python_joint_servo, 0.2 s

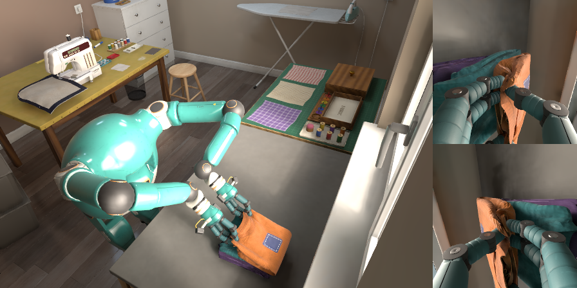R joints 139 44 -119 115 -135 64 121, 597 -52 120, 77 0 -63, -63 0 -77, 0, tips 0 -8 143, 12 9 145, -12 9 145. L joints 116 52 -91 118 -142 80 101, 593 66 122, 78 -1 -62, 62 -5 78, 0, tips 0 8 143, 12 -8 145, -12 -7 145. Torso joints 392. Base. Camera 911 -620 1066, -42 66 -62, 86 50 -5
right.servo_j([2.421, 0.770, -2.070, 2.012, -2.353, 1.117, 2.113])
right.gripper.move(0.000)
right.move_thumb(0.000, -0.008, 0.143)
right.move_index(0.012, 0.009, 0.145)
right.move_middle(-0.012, 0.009, 0.145)
left.servo_j([2.017, 0.913, -1.593, 2.068, -2.482, 1.396, 1.756])
left.gripper.move(0.000)
left.move_thumb(0.000, 0.008, 0.143)
left.move_index(0.012, -0.008, 0.145)
left.move_middle(-0.012, -0.007, 0.145)
torso.move(0.392)
base.move(0.000, 0.000, 0.000)

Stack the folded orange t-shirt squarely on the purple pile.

right.servo_j([2.406, 0.763, -2.072, 2.036, -2.388, 1.145, 2.150])
right.move_thumb(0.000, 0.009, 0.134)
right.move_index(0.012, -0.004, 0.139)
right.move_middle(-0.012, -0.003, 0.140)
left.servo_j([2.005, 0.904, -1.605, 2.089, -2.515, 1.416, 1.786])
left.move_thumb(0.000, -0.007, 0.135)
left.move_index(0.012, 0.005, 0.139)
left.move_middle(-0.012, 0.005, 0.139)
